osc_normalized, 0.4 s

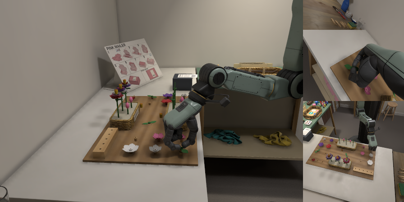R 290 451 812, 0 0 -100, 48 88 0, 0, tips 22 43 128, 25 67 131, 8 53 80, -13 50 71. Base. Camera -197 1060 1261, 67 -66 -34, -72 -70 -4

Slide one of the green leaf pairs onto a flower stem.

[0.084, -0.094, 0.393, 0.003, -0.001, -0.172, 1.00, 0.000, 0.000, 0.000, 0.000, 0.000, 0.000, 0.000, 0.000, 0.000, 0.000, 0.000, 0.000, 0.000, 0.000, 0.000]
